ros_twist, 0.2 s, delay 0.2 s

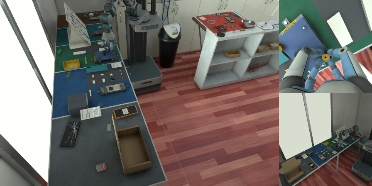R 475 -431 52, 0 0 -100, -15 99 0, 24, tips 0 -21 157, 22 0 158, 0 22 157, -21 0 158. Base. Camera 1876 -621 933, -67 21 -71, 31 95 0

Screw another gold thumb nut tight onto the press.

twist: {linear: {x: -0.004, y: 0.001, z: 0.001}, angular: {x: 0.00, y: 0.00, z: -2.15}}
gripper: {position: 0.004}
thumb: {thumb_x: 0.000, thumb_y: 0.010, thumb_z: -0.007}
index: {index_x: -0.015, index_y: 0.000, index_z: -0.012}
middle: {middle_x: 0.000, middle_y: -0.008, middle_z: -0.013}
ring: {ring_x: 0.010, ring_y: 0.000, ring_z: -0.014}
cmd_vel: {linear: {x: 0.000, y: 0.000}, angular: {z: 0.00}}
